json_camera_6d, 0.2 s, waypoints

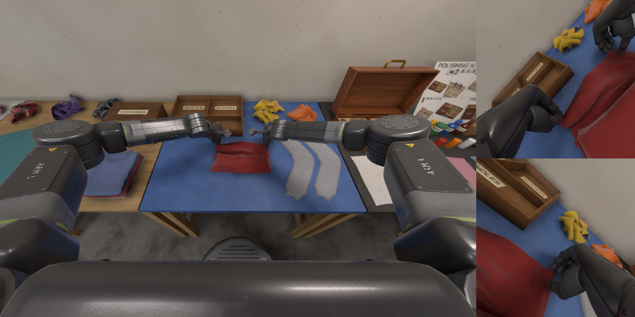R 140 -78 798, 0 57 82, 1 -82 57, 20, tips 15 29 124, 21 64 126, 3 65 125, -12 65 122, -28 67 110. L -95 -77 748, 0 57 82, -28 78 -55, 0, tips 14 -41 125, 20 -51 126, 3 -48 126, -13 -47 121, -28 -49 109. Base. Head 0 54. Camera 623, 0 -58 -82
{"right": {"position": [0.140, -0.078, 0.798], "rotation": [-1.000, -0.005, 0.004, 0.006, -0.823, 0.568], "gripper": 0.020, "thumb": [0.015, 0.029, 0.124], "index": [0.021, 0.064, 0.126], "middle": [0.003, 0.065, 0.125], "ring": [-0.012, 0.065, 0.122], "little": [-0.028, 0.067, 0.110]}, "left": {"position": [-0.095, -0.077, 0.748], "rotation": [0.959, 0.233, -0.163, -0.284, 0.785, -0.551], "gripper": 0.000, "thumb": [0.014, -0.041, 0.125], "index": [0.020, -0.051, 0.126], "middle": [0.003, -0.048, 0.126], "ring": [-0.013, -0.047, 0.121], "little": [-0.028, -0.049, 0.109]}, "base": [0.000, 0.000, 0.000], "head": [0.000, 0.951]}

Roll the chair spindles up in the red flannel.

{"right": {"position": [0.140, -0.078, 0.799], "rotation": [-1.000, -0.010, 0.008, 0.013, -0.826, 0.563], "gripper": 0.020, "thumb": [0.015, 0.029, 0.124], "index": [0.021, 0.064, 0.126], "middle": [0.004, 0.065, 0.125], "ring": [-0.013, 0.065, 0.122], "little": [-0.028, 0.066, 0.109]}, "left": {"position": [-0.093, -0.079, 0.739], "rotation": [0.959, 0.233, -0.164, -0.284, 0.784, -0.552], "gripper": 0.000, "thumb": [0.017, -0.063, 0.115], "index": [0.019, -0.038, 0.120], "middle": [0.005, -0.042, 0.122], "ring": [-0.013, -0.048, 0.121], "little": [-0.027, -0.049, 0.109]}, "base": [0.000, 0.000, 0.000], "head": [0.000, 0.950]}
